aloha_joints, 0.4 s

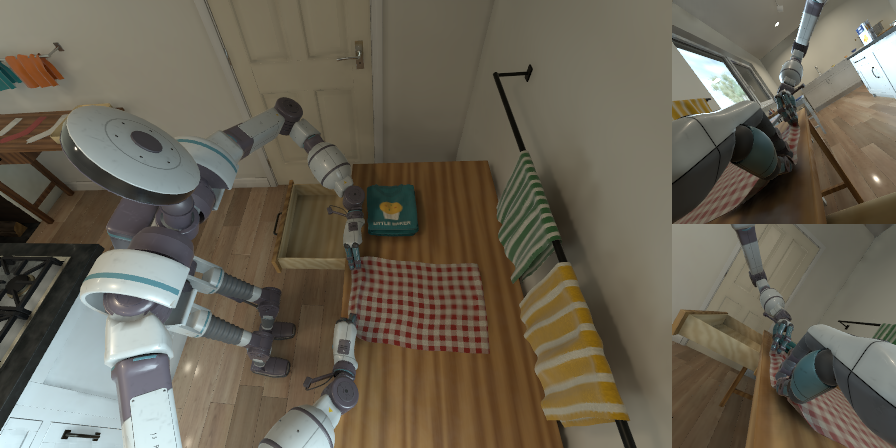R joints 99 67 -109 116 -8 27 62, 511 -115 817, 5 58 -81, 9 81 58, 0, tips 20 50 153, 30 67 155, 6 66 155. L joints 76 68 -82 115 -29 31 79, 518 121 811, 7 -57 -82, -8 82 -57, 0, tips 19 -47 154, 30 -63 155, 6 -65 154. Torso joints 434. Base. Camera 625 -460 1886, -14 57 -81, 99 8 -12
[1.327, 1.187, -1.432, 2.011, -0.504, 0.533, 1.381, 0.00, 0.019, -0.047, 0.154, 0.030, -0.063, 0.155, 0.006, -0.065, 0.154, 1.723, 1.175, -1.905, 2.030, -0.136, 0.477, 1.090, 0.00, 0.020, 0.050, 0.153, 0.030, 0.067, 0.155, 0.006, 0.066, 0.155, 0.434, 0.000, 0.000, 0.000]

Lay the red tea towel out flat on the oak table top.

[1.334, 1.183, -1.436, 2.018, -0.511, 0.525, 1.393, 0.10, 0.022, -0.041, 0.153, 0.030, -0.077, 0.153, 0.006, -0.075, 0.154, 1.729, 1.170, -1.905, 2.035, -0.138, 0.469, 1.098, 0.12, 0.021, 0.040, 0.154, 0.030, 0.077, 0.154, 0.006, 0.076, 0.155, 0.434, 0.000, 0.000, 0.000]
